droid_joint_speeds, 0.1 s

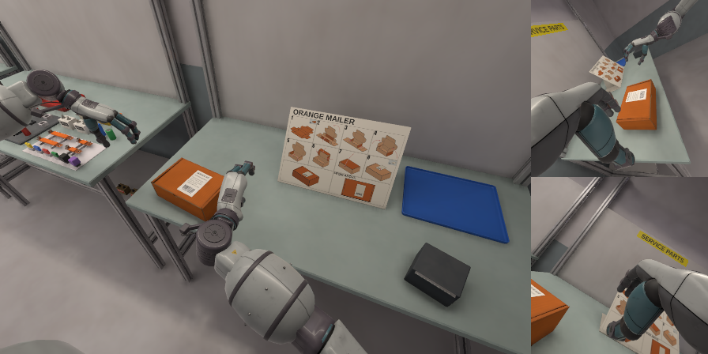R joints 73 55 -64 136 -18 -68 79, 697 -126 182, 74 8 -67, 67 7 74, 70, tips 21 13 153, 30 103 154, 6 103 154. L joints 96 72 -58 98 118 -68 -49, 699 368 229, 6 -16 -99, -36 92 -17, 90, tips 21 -3 154, 30 -113 154, 6 -114 155. Torso joints 407. Base. Camera 221 -422 772, 64 30 -71, 39 -92 -3

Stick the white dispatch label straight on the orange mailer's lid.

done
